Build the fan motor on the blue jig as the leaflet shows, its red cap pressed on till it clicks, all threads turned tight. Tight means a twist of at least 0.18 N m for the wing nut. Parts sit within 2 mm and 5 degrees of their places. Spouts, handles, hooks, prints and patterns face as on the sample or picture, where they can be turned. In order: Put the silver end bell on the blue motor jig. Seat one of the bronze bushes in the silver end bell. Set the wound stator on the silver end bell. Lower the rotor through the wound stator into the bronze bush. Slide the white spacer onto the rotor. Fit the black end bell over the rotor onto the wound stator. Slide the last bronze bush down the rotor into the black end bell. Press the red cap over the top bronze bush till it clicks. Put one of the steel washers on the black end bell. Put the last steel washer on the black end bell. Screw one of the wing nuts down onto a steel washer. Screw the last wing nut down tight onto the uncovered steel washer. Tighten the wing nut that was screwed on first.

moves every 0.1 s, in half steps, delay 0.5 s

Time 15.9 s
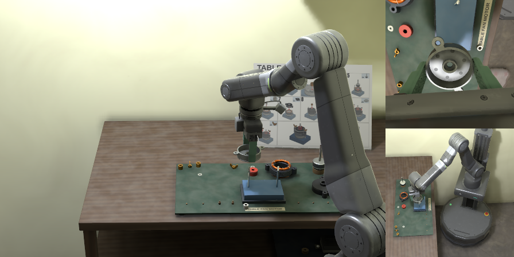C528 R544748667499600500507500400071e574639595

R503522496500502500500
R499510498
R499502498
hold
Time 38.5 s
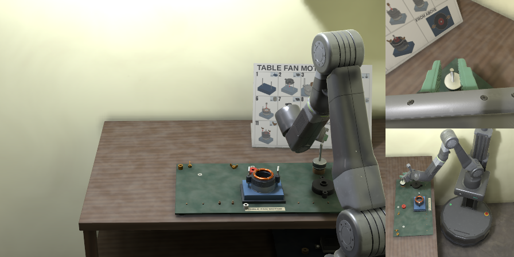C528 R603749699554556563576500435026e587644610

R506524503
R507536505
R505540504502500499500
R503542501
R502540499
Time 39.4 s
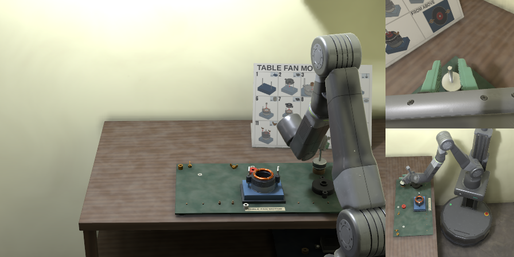C528 R604758701554556563576500435026e588649617

R501498497500500500474
hold
hold
hold
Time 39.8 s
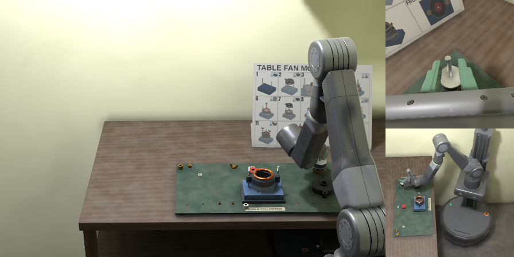C528 R605765701554555564576500435026e587653623

hold
hold
hold
hold
R501486497
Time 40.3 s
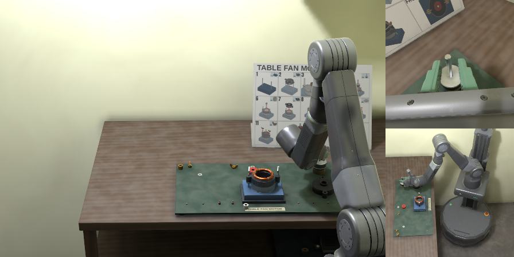C528 R605766701554555563576500435021e587653623

R499470498
R494456494500498500500
R484450488
R463446475500492500500
R442446461502484499500
R430450452502480499500
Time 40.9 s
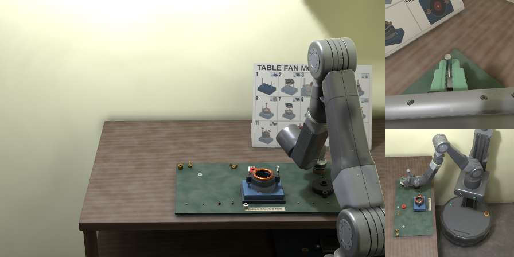C528 R605765701554556563576500435007e587653622

R424458448500480500500
R418466447500478500500
R416472443500478500500
R416476443500478500500
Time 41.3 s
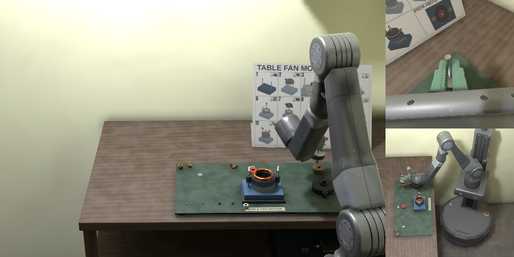C528 R601755699552556565578500438007e586646614

R416480443500478500500
R417488445500478500500
R423492447500478500500
R434500454500484500500
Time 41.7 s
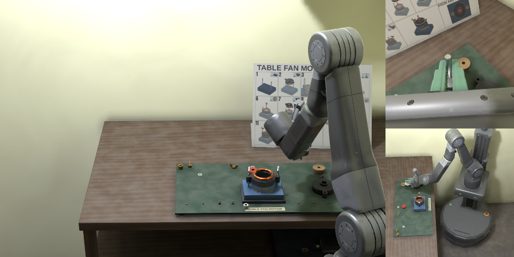C528 R584746688541556572587500451007e583639600

R448508463500490500500
R467520477
R484526488
R495524496
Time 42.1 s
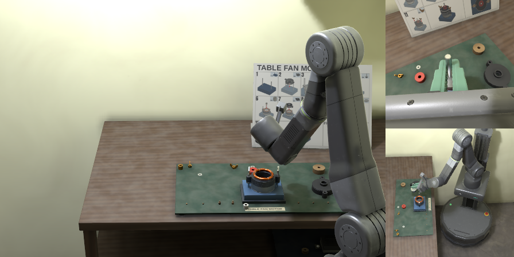C528 R566742676529556578594500465007e580635589

R499518498
R501510497
hold
hold
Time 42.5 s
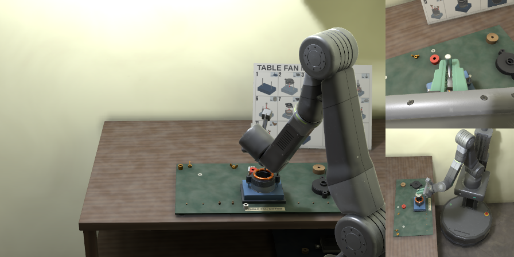C528 R555744668522556580596500473007e575635586

hold
R504508498
R503518496
R503520496
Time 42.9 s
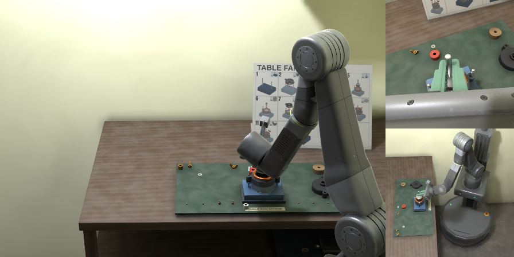C528 R554749667522556580596500473007e573637589

R501514497
R501510497
R501510497
R501514497
R501520497
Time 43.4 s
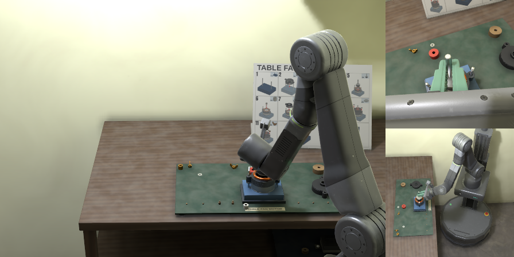C528 R554751667522556580596500473007e572638591

R501520497
R501514497
R503506496
hold
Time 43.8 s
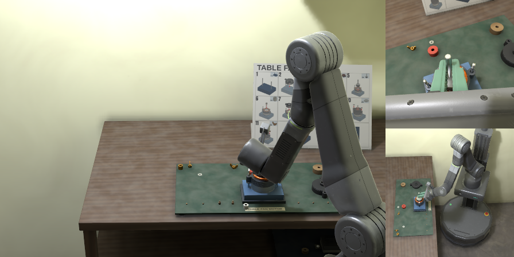C528 R554754667522556580596500473007e570640593

hold
R502500499500500500511
hold
hold
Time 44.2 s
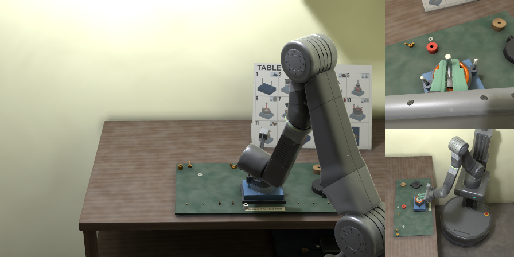C528 R554758667522556580596500473007e567642597

hold
hold
R501498497
R501496497
R501480497
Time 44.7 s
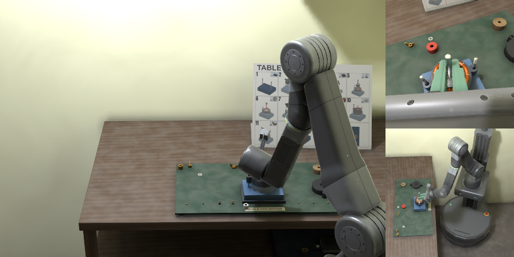C528 R554759667522556580596500473007e567643597

R501462497
R501448497
R501444497
R496454493
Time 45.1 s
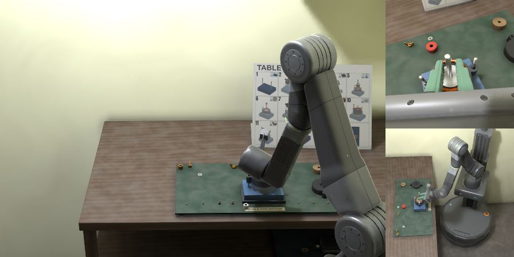C528 R554759667522556580596500473018e567643597

R490470485500498500503
R478494469500496500500
R467518452497492499509
R459544442497488499500
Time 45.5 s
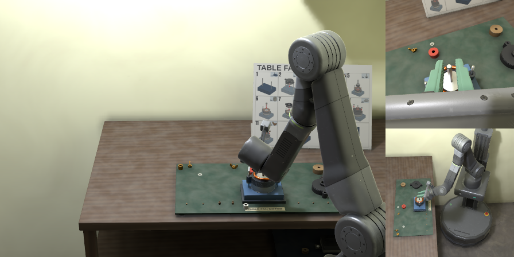C528 R554750667522556580596500473018e571639592

R457564439498486501507
R460576444498486501500
R466582455496486500500
R476576470496488500500
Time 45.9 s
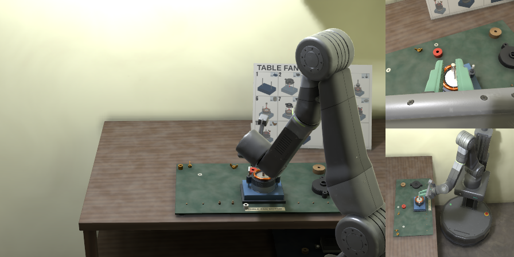C528 R551746662520556580597500476018e574636585

R488564482498492501500
R495544491
R500528496498498501500
R501512497
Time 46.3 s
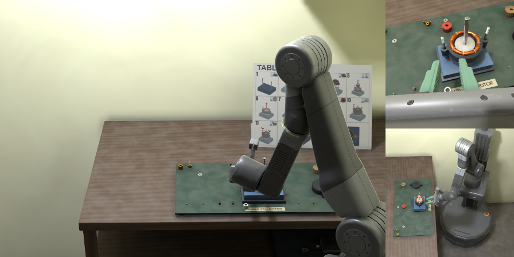C528 R543758652513557581599500484029e563640587

hold
hold
hold
hold
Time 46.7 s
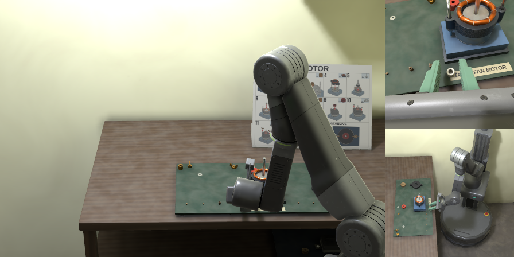C528 R539773647508558581600500490029e552649595

hold
R503498501
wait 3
R500510504
R500522509
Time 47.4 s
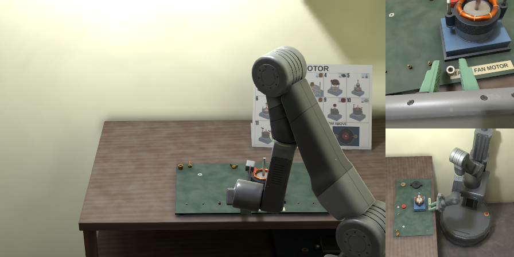C528 R539774647508559580600500491029e551650596

R502524508
R502520504
R503510501
hold
hold
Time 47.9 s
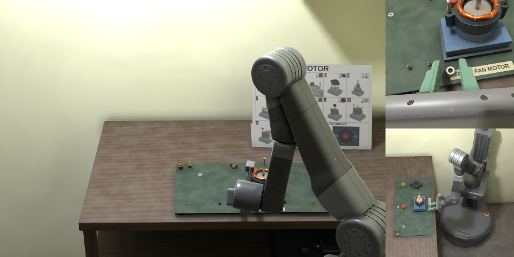C528 R539775648508559580600500491029e551651597

R501498497501500502471
hold
R502500499
hold
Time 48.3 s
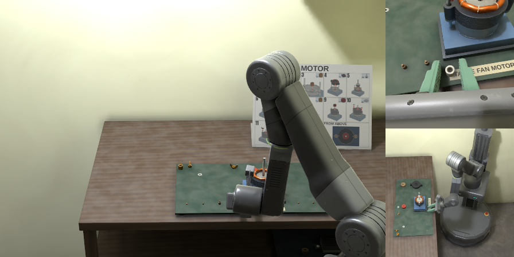C528 R539779649508559580600500491029e548655602

hold
hold
hold
hold
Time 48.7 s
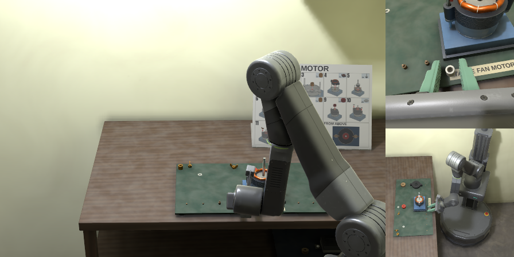C528 R539779649507559581600500491029e548655602

R502482499
R504464503500502500500
R510440510500504500500
R518422520500508500500
R526412527500512500500
R529410532502512499500
